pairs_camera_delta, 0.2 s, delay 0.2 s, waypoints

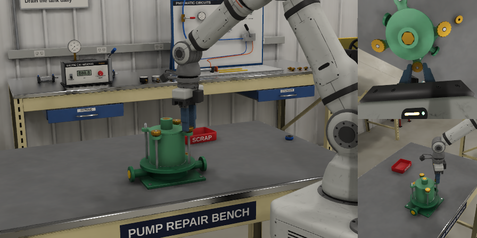R 31 21 1532, 3 97 23, 53 -21 82, 28. Camera 544, -2 -97 -23

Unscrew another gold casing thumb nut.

position x=-3 y=+0 z=+0 rotation rx=-0.7 ry=-29.7 rz=-7.0 grip=-10
